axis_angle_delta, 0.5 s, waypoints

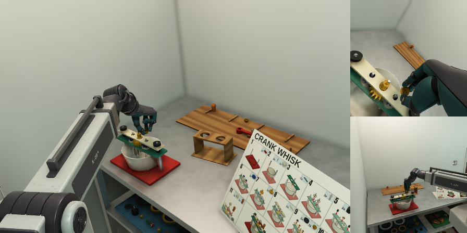R 502 436 1042, 3 1 -100, 93 35 4, 12, tips 14 33 122, 24 61 123, 6 60 123, -8 28 64, -17 31 56. Base. Camera 50 -651 1701, 42 78 -47, 84 -52 -11

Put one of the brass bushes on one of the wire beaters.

position: -0.3 0.1 -1.3; gripper: 0.0; thumb: 0.3 1.4 -0.5; index: -0.2 -0.8 -0.2; middle: 0.0 -0.2 -0.1; ring: 0.0 0.0 -0.1; little: 0.1 0.0 0.1
base: 0.0 0.0 0.0
